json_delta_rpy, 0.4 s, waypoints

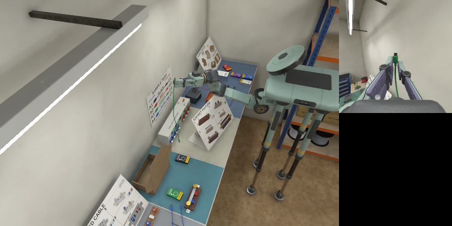R 667 532 713, 62 75 24, 78 -62 -8, 10. Base. Camera 218 1482 1517, 34 -63 -70, -91 -41 -8

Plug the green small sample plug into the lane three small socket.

{"arm": {"position": {"x": -0.7, "y": 1.5, "z": -0.3}, "grip": 0.00}, "base": {"forward": 15.7, "left": -37.6, "turn_left": 0.0}}
